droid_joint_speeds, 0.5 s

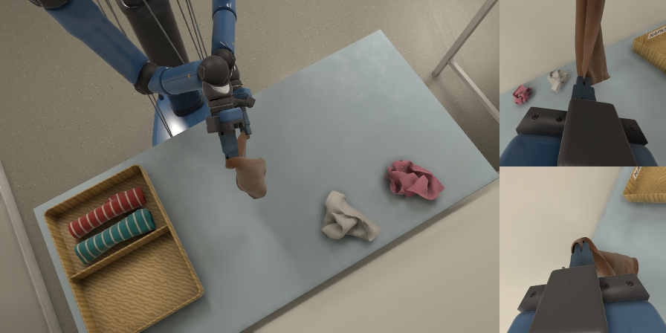R joints -37 21 113 -47 -87 84, 602 -21 388, 85 -27 -46, -53 -53 -66, 2. L joints -27 -18 125 -27 -38 -2, 502 66 258, 94 -18 -29, -30 -84 -46, 2. Torso joints 759. Base. Camera 932 -107 1318, -29 12 -95, 49 87 -4

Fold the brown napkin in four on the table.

[0.11, -0.27, 0.26, 0.25, 0.08, 0.47, 0.98, 0.11, 0.00, 0.21, 0.25, -0.34, -0.89, 1.00, 0.000, 0.000, 0.000, 0.000]
